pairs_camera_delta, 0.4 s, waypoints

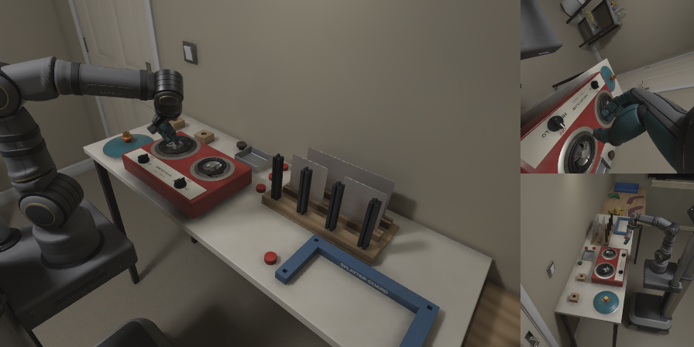R -245 -94 889, 23 67 71, -73 -37 57, 23, tips 13 22 104, 17 58 106, 4 57 105. Base. Camera 1543, 2 -83 -56

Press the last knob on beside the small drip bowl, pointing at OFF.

position x=+1 y=-3 z=-2 rotation rx=+0.4 ry=+0.3 rz=-0.5 grip=-1 thumb thumb_x=+0 thumb_y=+0 thumb_z=+0 index index_x=+0 index_y=+0 index_z=+0 middle middle_x=+0 middle_y=+0 middle_z=+0 | base forward=+0 left=+0 turn_left=+0.0
